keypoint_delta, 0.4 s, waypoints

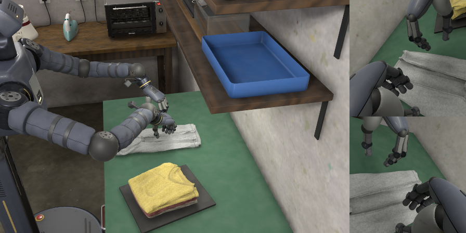R -79 961 1290, -5 99 12, 60 -6 80, 33, tips 15 23 124, 21 71 125, 4 71 125, -12 72 122, -28 74 109. L -109 960 1432, -1 99 -14, -87 6 49, 33, tips 15 -23 125, 21 -70 126, 4 -71 126, -13 -71 122, -28 -73 109. Base. Camera 1856, -1 56 83, 100 2 0

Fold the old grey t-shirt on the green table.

R617527516488496547528493512t500500500i500500500m500500500r500499500 L619528527507496456529493500t500500500i500500500m500500500r500500500l500499500 B500500500
